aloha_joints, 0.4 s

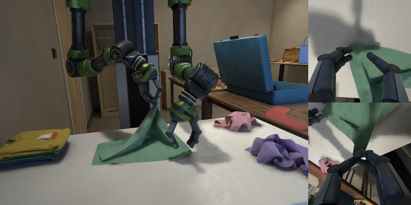R joints -48 -21 128 23 -59 163, 261 77 967, -5 25 -97, -42 -88 -21, 0, tips 0 -5 143, 12 4 146, -12 -2 144. L joints 3 -6 99 40 -86 99, 435 166 847, 0 0 -100, 20 -98 0, 33, tips 0 25 145, 12 -24 147, -12 -24 147. Torso joints 727. Base. Camera 1055 51 1149, -97 3 -24, 4 100 -4
[0.044, -0.108, 1.726, 0.691, -1.507, 1.725, 0.26, 0.000, 0.025, 0.145, 0.012, -0.024, 0.147, -0.012, -0.024, 0.147, -0.843, -0.363, 2.229, 0.393, -1.027, 2.846, 0.00, 0.000, -0.005, 0.143, 0.012, 0.004, 0.146, -0.012, -0.002, 0.144, 0.727, 0.000, 0.000, 0.000]

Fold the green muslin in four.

[0.045, -0.120, 1.667, 0.697, -1.467, 1.656, 0.26, 0.000, 0.026, 0.146, 0.012, -0.025, 0.147, -0.012, -0.025, 0.147, -0.843, -0.363, 2.229, 0.393, -1.028, 2.846, 0.00, 0.000, 0.014, 0.132, 0.012, -0.014, 0.137, -0.012, -0.015, 0.137, 0.727, 0.000, 0.000, 0.000]
